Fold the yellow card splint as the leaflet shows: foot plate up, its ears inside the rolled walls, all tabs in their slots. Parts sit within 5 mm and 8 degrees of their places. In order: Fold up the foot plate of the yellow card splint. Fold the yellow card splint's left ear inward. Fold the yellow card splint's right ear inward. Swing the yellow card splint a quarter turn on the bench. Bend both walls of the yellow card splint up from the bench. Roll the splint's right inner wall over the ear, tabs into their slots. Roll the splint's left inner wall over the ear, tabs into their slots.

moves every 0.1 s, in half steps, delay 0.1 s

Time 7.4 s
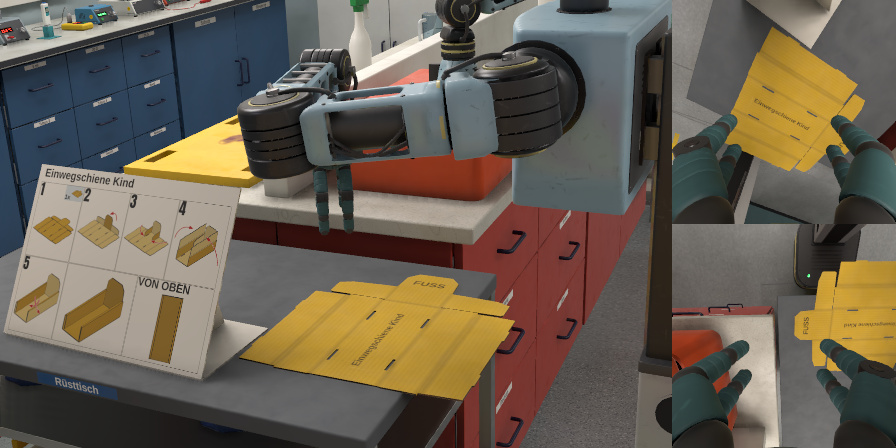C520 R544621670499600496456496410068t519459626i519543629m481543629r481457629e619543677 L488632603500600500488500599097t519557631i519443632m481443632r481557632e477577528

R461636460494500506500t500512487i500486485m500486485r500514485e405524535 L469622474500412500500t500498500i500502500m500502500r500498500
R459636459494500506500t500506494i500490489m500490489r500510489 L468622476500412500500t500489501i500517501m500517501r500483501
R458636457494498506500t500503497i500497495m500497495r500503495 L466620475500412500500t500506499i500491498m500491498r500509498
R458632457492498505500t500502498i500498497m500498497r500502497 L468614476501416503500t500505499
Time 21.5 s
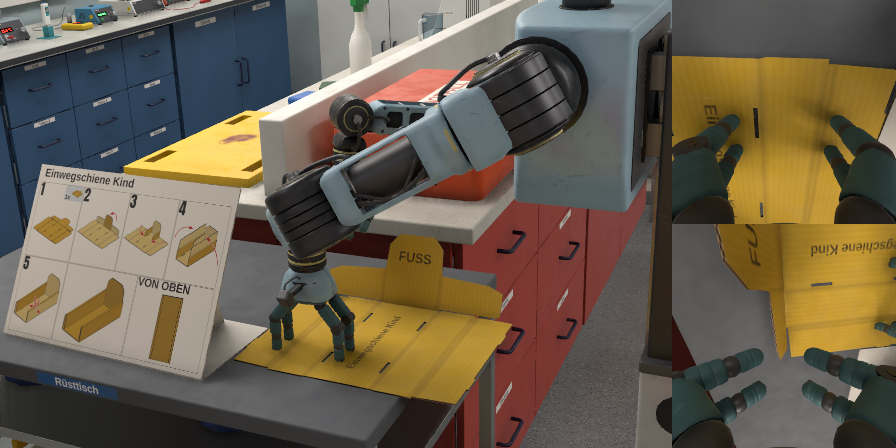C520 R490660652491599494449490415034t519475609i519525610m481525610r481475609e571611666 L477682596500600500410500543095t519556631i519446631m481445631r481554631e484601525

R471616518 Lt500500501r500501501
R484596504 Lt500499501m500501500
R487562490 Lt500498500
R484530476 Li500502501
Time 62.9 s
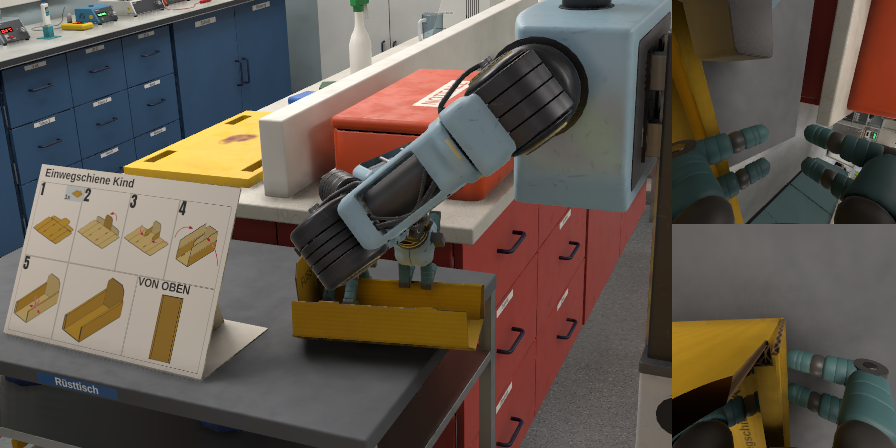C520 R492687632499600497529503596005t519487606i519508606m481509606r481488604e561611659 L526665636521565573519424562029t519525609i519479608m481479608r481525609e491612525

Ri500494497m500493496r500507498 Li500488504m500488504
Rr500507497 Li500487505m500487505
Li500486505m500486505
Ri500494496 Li500486505m500486505
Rt500503498i500496497m500495497r500505497 L498530496512498495500i500485505m500485505
R499496497t500501499i500499499m500498499r500502499 Li500485505m500485505
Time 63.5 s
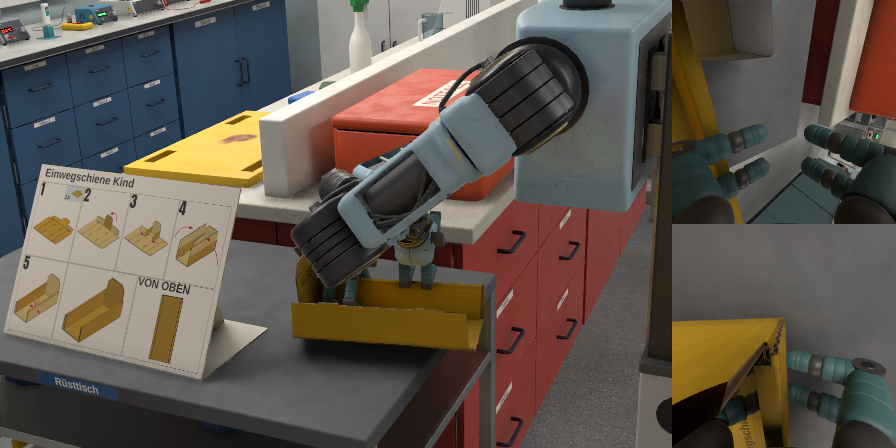C520 R492687632499600496528504596004t519487607i519507606m481509606r481488605e561611659 L526665636521566572519425563031t519525609i519478608m481478608r481525609e491611526

R499492495t500499500i500501500m500501500r500499500 L497522494i500485505m500484505
R498490492500498500500t500497500i500503500m500503500r500497500 L496502491i500485504
R499490495t500495500i500505500m500505500r500495500 L493476484
R499490495t500488502i500516501m500515501r500488503 L478450459506500497500
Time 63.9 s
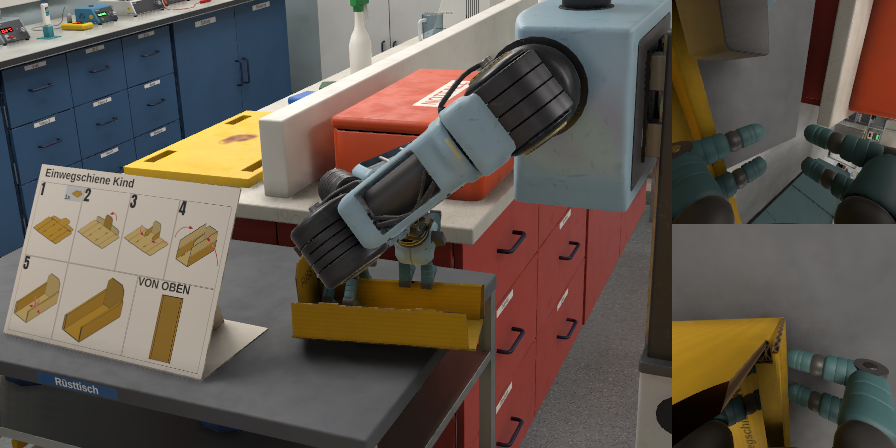C520 R492686631499600496528504596008t519485607i519509607m481511607r481487605e561611659 L526664637521566572519425563035t519525609i519474610m481474610r481525609e491612526

R500490496497500501500t500491502i500515502m500514502r500488504 L461426433501500498500e455450434
R502484497488500505500i500511502m500510502r500492504 L440432397489500503500i500501497m500501497e443426411
R502478497474500508500 L424450369481500505500i500504496m500504496e447414392
R502474497463500511500 L411466355478502506500m500504496e459410381
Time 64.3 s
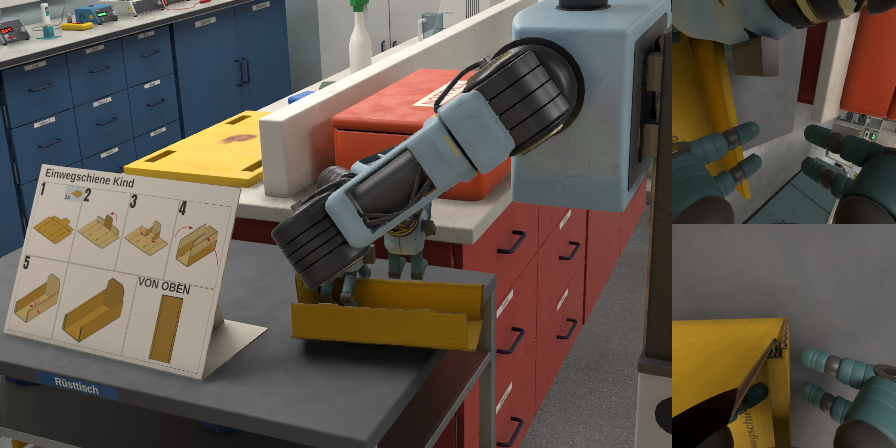C520 R491684631499600494528506596032t519475609i519523608m481523609r481476608e562611660 L520655628520566572518425563038t519525609i519471613m481470614r481525609e486606516

R501474498455500513500 L405478351475502506500i500502498e473408377
R501472498452500514500 L391494362476502505500m500501499
R501474498452500514500 L380514373478500506500
R499474497452502514500 L367530387481500505500
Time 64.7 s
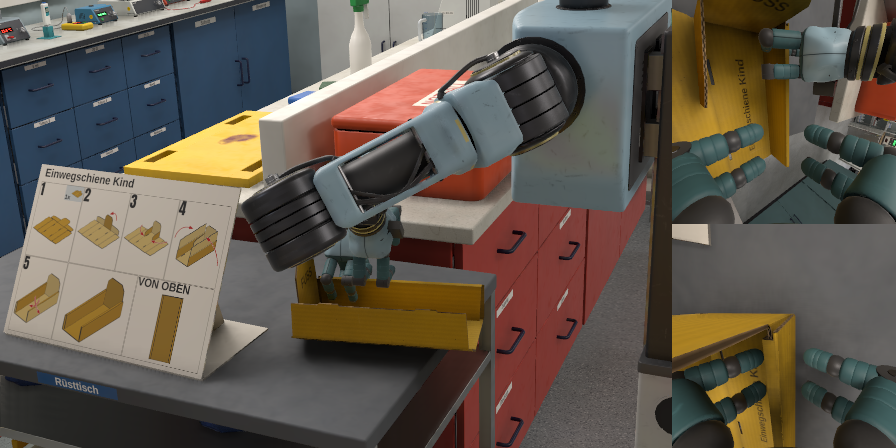C520 R491680630493596473526528592033t519475609i519525609m481524609r481475609e568611664 L505652605518575564521434572034t519525609i519475610m481474610r481525609e480592497

R499476497452502514500 L363542394484500504500
R499478497452502514500 L377564402490500501500
R501480498452500514500 L402584410498500499500
R501482498451500515500 L437594433508500498500
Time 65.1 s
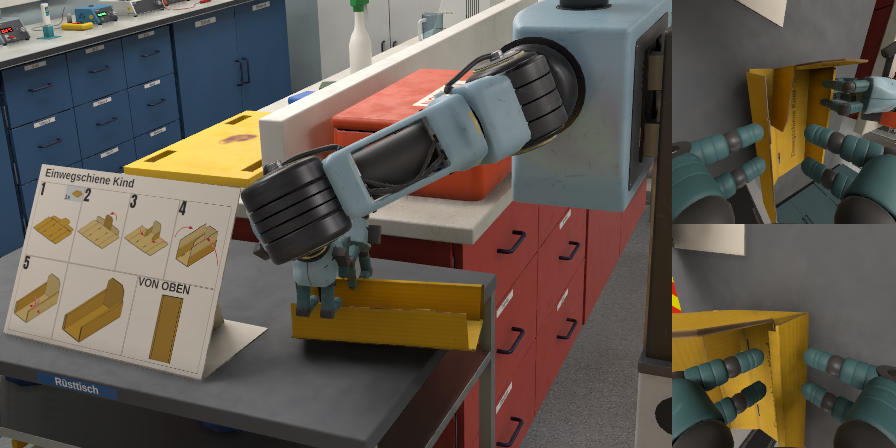C520 R491676629486585449524553581033t519475609i519525609m481525609r481475609e573612666 L484658587517581557523441577034t519525609i519475610m481475610r481525609e483587485

R501484498454500515500 L467590457513500498500
R501490498466500510500 L489562479512500500500
L498534492
hold
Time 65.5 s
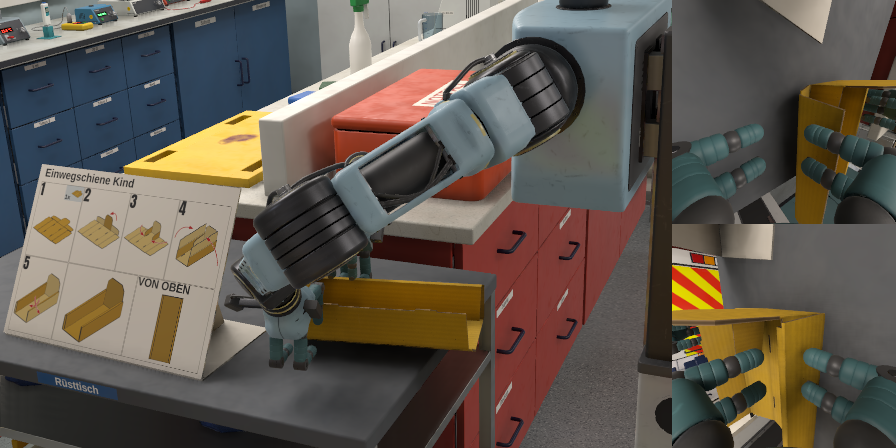C520 R491673628480568429519573565033t519475609i519525609m481525609r481475609e575614665 L476672579518577561522436574034t519525609i519475610m481475610r481525609e486592481

hold
hold
hold
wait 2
R504500500
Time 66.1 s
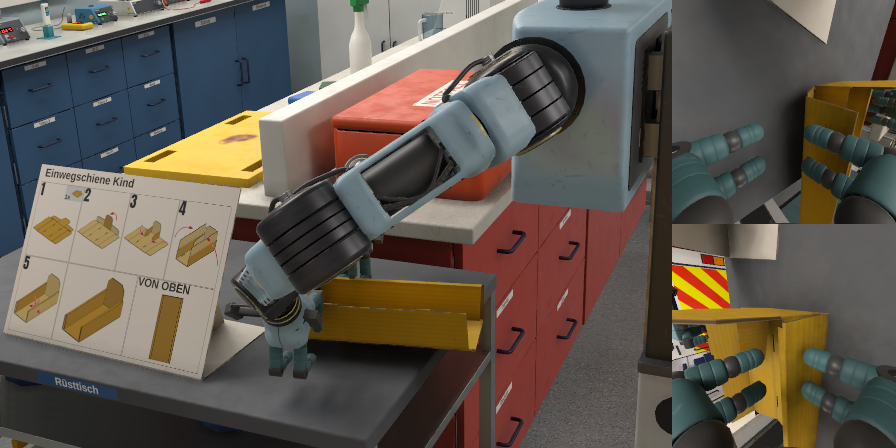C520 R490673628480565427518576563033t519475609i519525609m481525609r481475609e575615664 L475674578518577562522436573034t519525609i519475610m481475610r481525609e487593481

hold
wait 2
R500500493499498502500 L513508513506494497500
R499498486498494503500 L524516526515492495500
R499498486 L529516545524492491500
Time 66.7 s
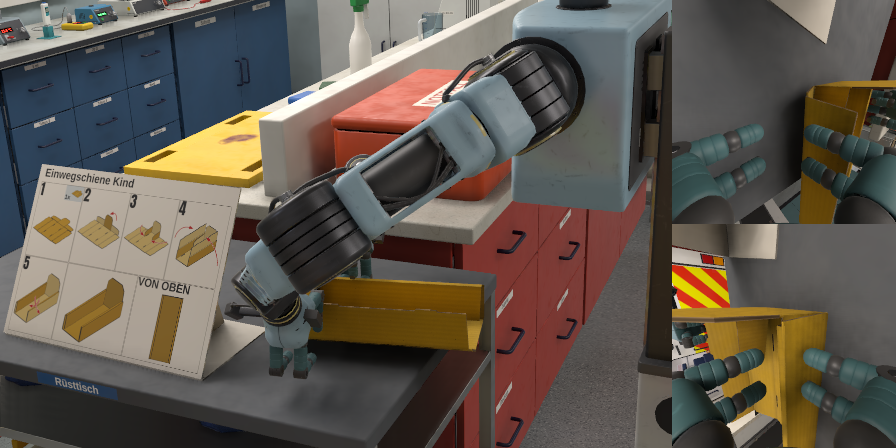C520 R491673628480565427518576563033t519475609i519525609m481525609r481475609e576615664 L476674579518576562521435573034t519525609i519475610m481475610r481525609e487593482

L527508560530494492500
R500498496499498502500 L522498569530496492500
L519492569527498493500
L518488564521500496500t500500501
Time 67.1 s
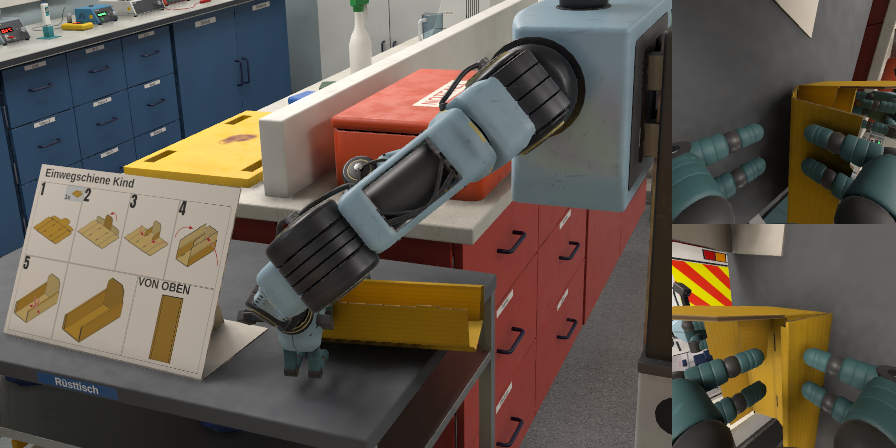C520 R490673626481565426516576563033t519475609i519525609m481525609r481475609e575615664 L480675588519566573516424564034t519525609i519475610m481475610r481524609e489600484

L517486561514500496500r500501501
R500500496i500500501 L516484556504500500500t500501501
Rm500500501 L515484553495500501500e470480547
R501500494 L515488549484500504500t500501501r500501501e454456559
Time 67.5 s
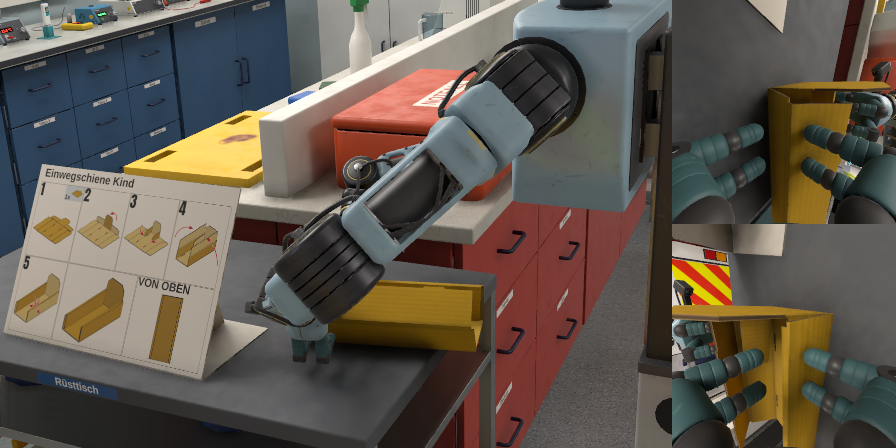C520 R490673626481564426515577563033t519475609i519525609m481525609r481475609e575615663 L482673598520558579514418556034t519524609i519475610m481475610r481524609e489605489

L515492546478500506500
L512502539475500506500
R500500496 L508510533475500506500t500501501r500502501
L506512522481500505500
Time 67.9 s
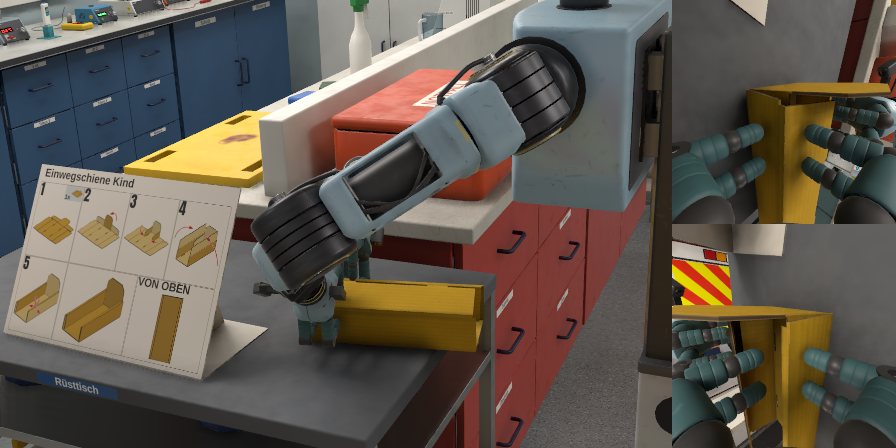C520 R490673626481564426515576563033t519475609i519525609m481525609r481475609e575615663 L485672605519566573515424564034t519525609i519475610m481475610r481525609e482598499

L503508511r500501501
Lr500499500
Lt500500501
hold
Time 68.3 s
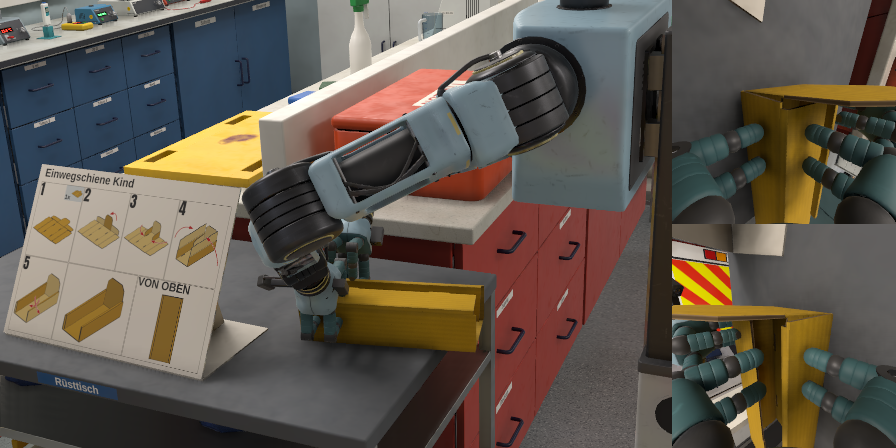C520 R490673626481564426515577562033t519475609i519525610m481525610r481475609e575615663 L485673608517572568517430570035t519526610i519475610m481475610r481526610e480594505

hold
L503506506489500503500i500504499m500504499r500501500
L505512515481500505500
L505520515470500508500i500504500m500504500
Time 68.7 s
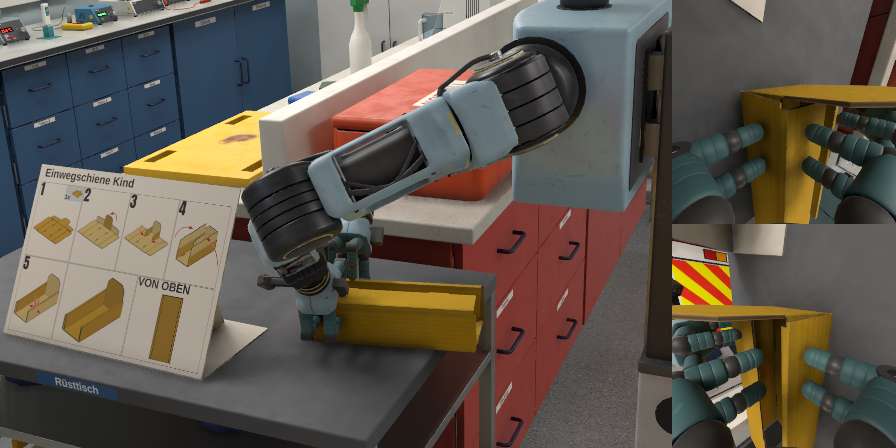C520 R490673626481564426515577563033t519475609i519525610m481525610r481475609e574615663 L485673608517572567517431570035t519526610i519475610m481475610r481525610e479594506

L505526512464500509500t500497498i500504498m500504498r500495497
Rm500499500 L505532508457500510500i500503499m500503499r500495498
L504534505453500512500e501484584
L503534502452500511500e506484587
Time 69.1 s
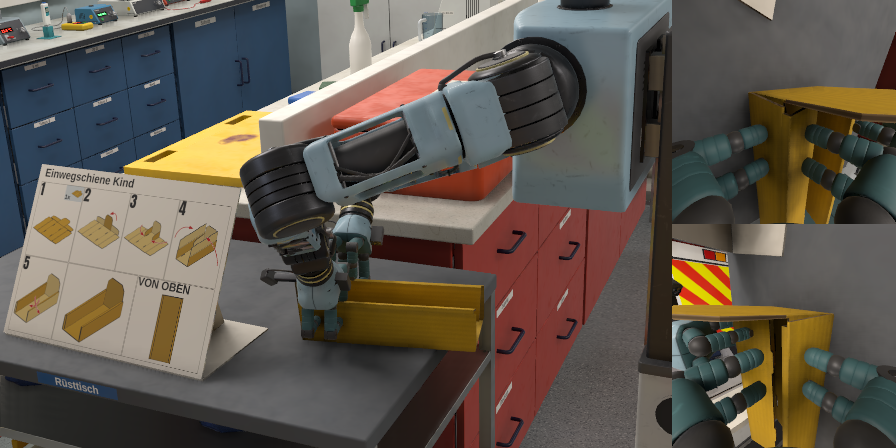C520 R490673626481565426515576563034t519475609i519525610m481526610r481475609e574615663 L485677609513584552520446582029t519524609i519479607m481479607r481523608e478590515

L503532499451500513500e513490584
L501526494451500513500e517490585
Rm500499499 L501520491452500514500i500502500m500502500e521494582
L500514488456500511500t500499500r500498500
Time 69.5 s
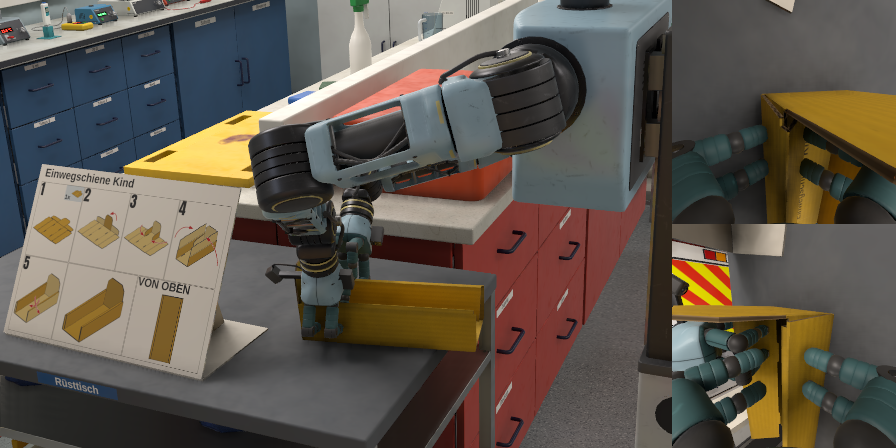C520 R490673626480564426515576563034t519475609i519525610m481525610r481475609e574615663 L485682608508596528523471593028t519523608i519479607m481479607r481522607e479588528

L499510486462500510500t500498500i500503499m500503499r500497500
Rm500499500 L501506487473500507500t500496498i500506498m500506498r500495498
L501506487t500496498i500506498m500506498r500494498
Rm500500501 Lt500496498i500506498m500506498r500494498
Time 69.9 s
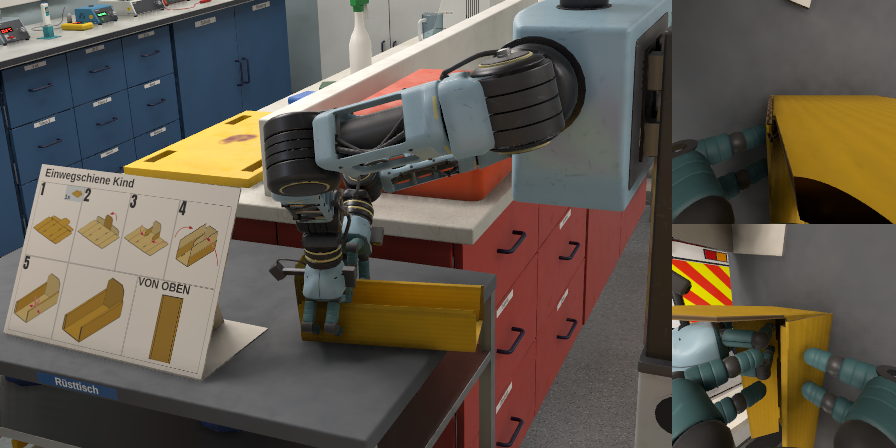C520 R490673626481564426515577562033t519475609i519525610m481525609r481475609e574615663 L484683607502600507524493597025t519522608i519481607m481481607r481520607e482587538

Li500506498m500506498r500494498
Rm500501500 L503502495498502499500r500493498
L503502495t500496498i500506497m500506497
Lm500506497r500492497
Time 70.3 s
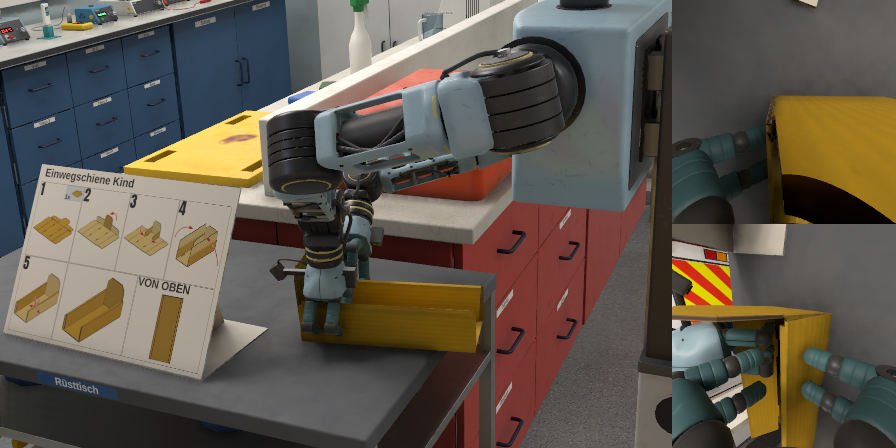C520 R490673626481564426515577562033t519475609i519525610m481525610r481475609e575615663 L484684606501600504524496597021t519521607i519484607m481483607r481520607e483587539

Lt500495498i500507496m500507496r500492496
Lr500491496
Lt500495497i500508495m500508495r500491495
Lr500490495
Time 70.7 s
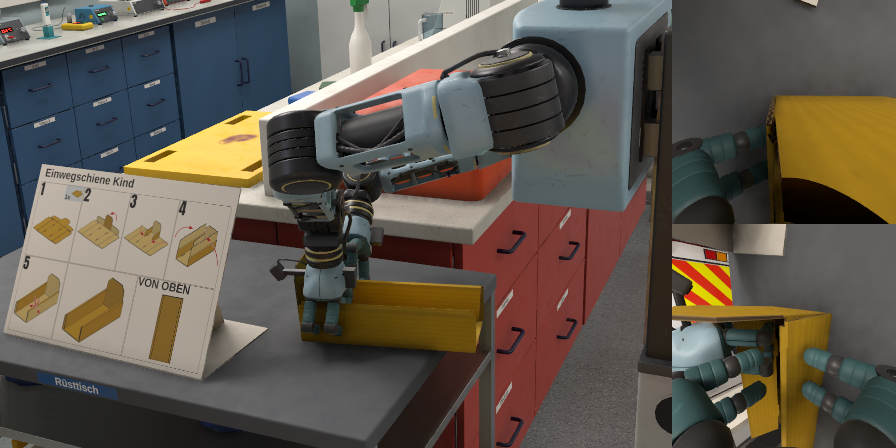C520 R490673626481564426515577562033t519475609i519525610m481525609r481475609e574615663 L484684606501600503524497597019t519520607i519484607m481484606r481519607e483587539

Lt500495497i500508495m500508495
Lt500494497i500508495m500509495r500489494
Lt500494496i500509494m500509494
Lr500489493
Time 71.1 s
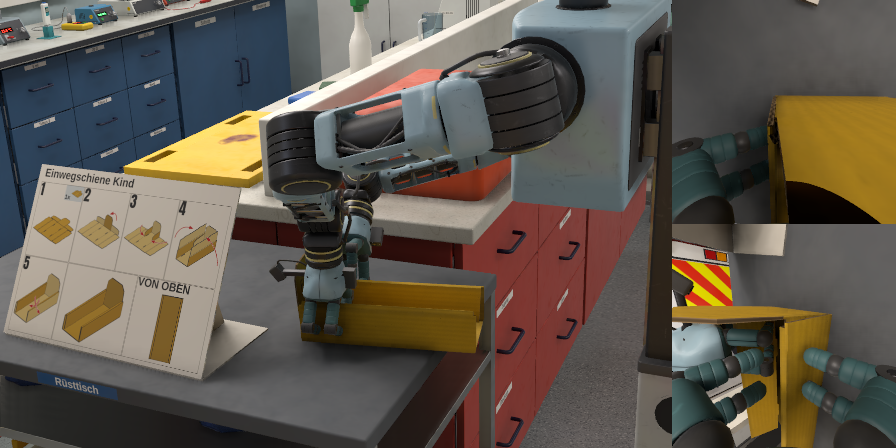C520 R490673626481564426515577562033t519475609i519525610m481525609r481475609e575615663 L484684605501600503524497597018t519519607i519485606m481485606r481518607e483587539

Lt500494496i500510494m500510494r500488493
Lm500510493r500488492
R503494499 L501500498t500493495i500510493r500487492
R505482508504500498500 Li500510493m500511493r500487491
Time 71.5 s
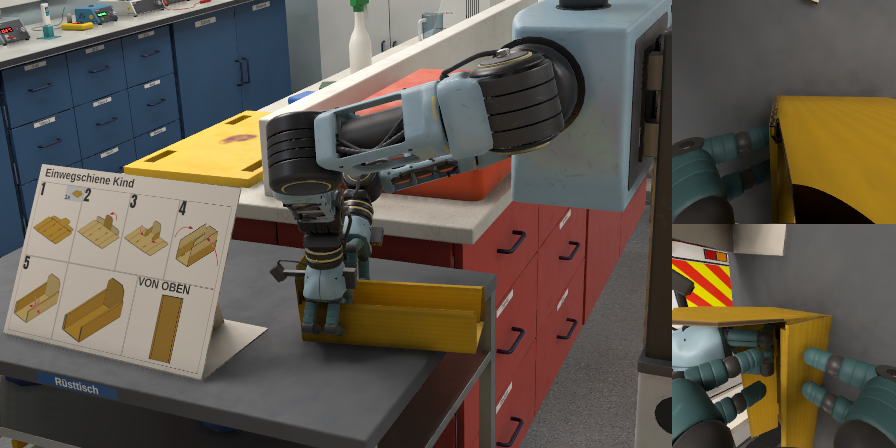C520 R490673626481564426515577562033t519475609i519525610m481525609r481475609e575615663 L484684605501600503524497597017t519519607i519486606m481485606r481518607e483587539

R511466513508500498500 L501502498t500492495
R523456511511500497500 L502502501t500492494i500511492m500511492r500486490
R542450499514500496500 Lm500512492
R573452475512500495500 L502504501t500492494m500512492r500486489
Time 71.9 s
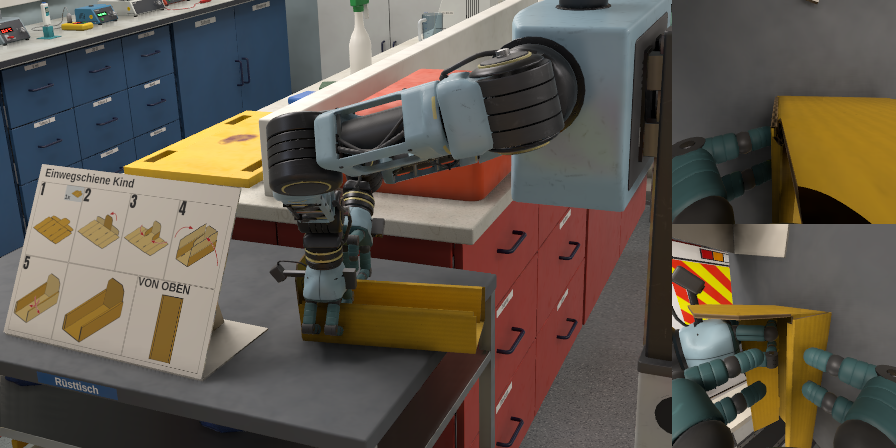C520 R492669628481567428516574565033t519475609i519525610m481525609r481475609e577614666 L484684605501600503524497597016t519518607i519487605m481486605r481517607e483587539

R596456452508500498500 Lt500491494i500511493r500485489
R602466421501500498500 Lt500491493r500485488
R594474395493500500500 Lm500511492r500485488
R575482373486498504500 Lm500512492
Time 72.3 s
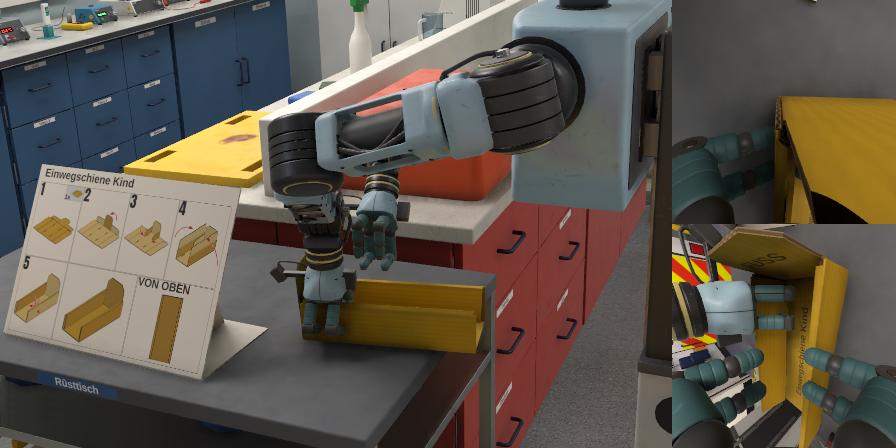C520 R504662622481571432518570569033t519475609i519525610m481525609r481475609e589610672 L484684606501600503524497597013t519517607i519488604m481487604r481516606e483588540

R554484358482498503500 Lt500491492i500511493r500484487
R527490351482498503500 Lt500490492r500484486
R505494354485500503500 Lm500512492
R492504377489500503500 L501500498
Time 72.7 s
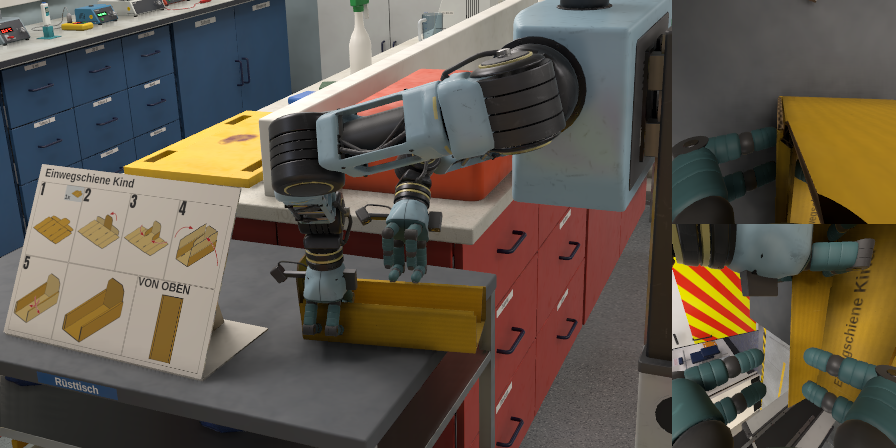C520 R514659601481566427516575564033t519475609i519525610m481525609r481475609e594612671 L484685606501600503524497597012t519517607i519489604m481488604r481515606e483588540

R489512408492500502500
R491522444 Lr500484485
R497526470 L501502498
R500526488 L503504499t500490491i500510494m500511493
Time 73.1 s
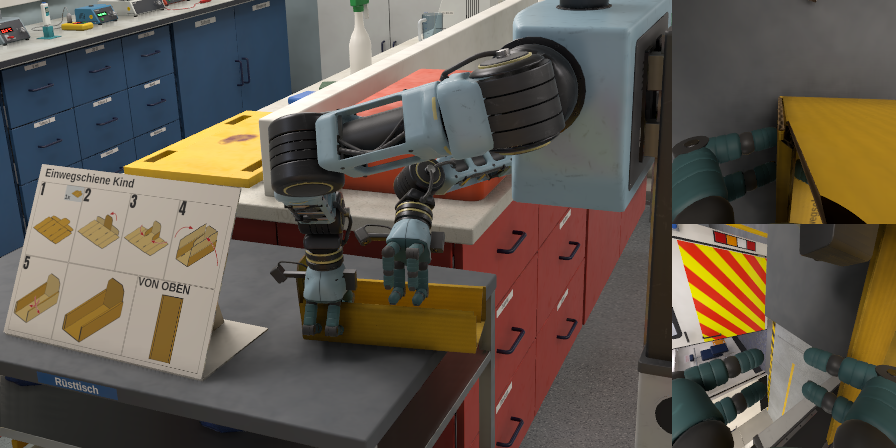C520 R513661584480562424515579560033t519475609i519525610m481525609r481475609e589619664 L484685606501600503524497597011t519517607i519489604m481488604r481515606e483588540

R500524496 L503506499
Ri500501500
R501518498i500503501m500502502 L502504501m500511494r500485486
Rm500504503 Lt500492492i500509496m500510495
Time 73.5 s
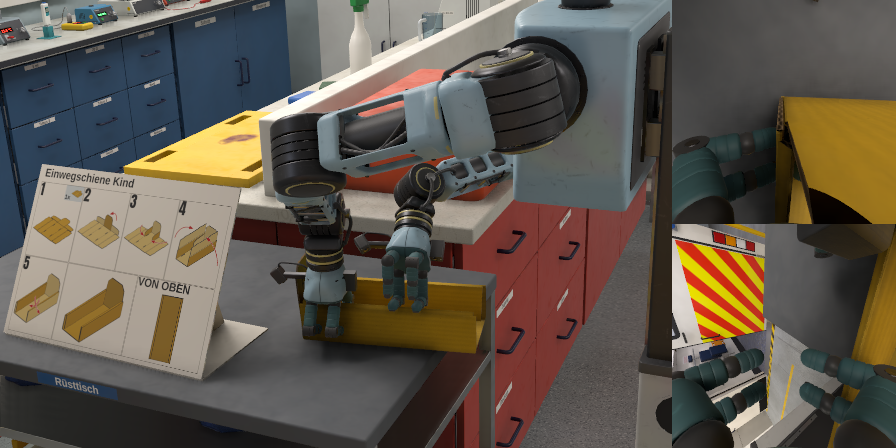C520 R512663583480562425515578561030t519475609i519522608m481522607r481475609e589620663 L484685605501600503524497597009t519515606i519490603m481489603r481514605e483588540

Ri500506503m500505504
Rm500506504 Li500508497m500509496
Ri500508504m500507505
Rm500508505 Lr500486486
